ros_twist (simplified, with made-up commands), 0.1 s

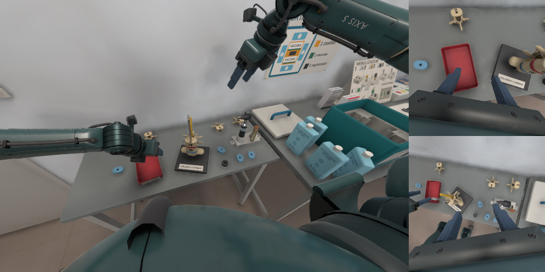R 483 -252 375, 37 19 -91, 44 -90 -1, 66. L 471 83 139, 45 -13 -88, -29 -96 0, 66. Base. Camera 106 -23 563, 67 -20 -72, -29 -96 0

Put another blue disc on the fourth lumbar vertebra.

right_twist: {linear: {x: 0.000, y: 0.000, z: 0.000}, angular: {x: 0.00, y: 0.00, z: 0.00}}
right_gripper: {position: 0.066}
left_twist: {linear: {x: 0.050, y: 0.227, z: -0.092}, angular: {x: -0.05, y: -0.13, z: 0.16}}
left_gripper: {position: 0.066}
cmd_vel: {linear: {x: 0.000, y: 0.000}, angular: {z: 0.00}}
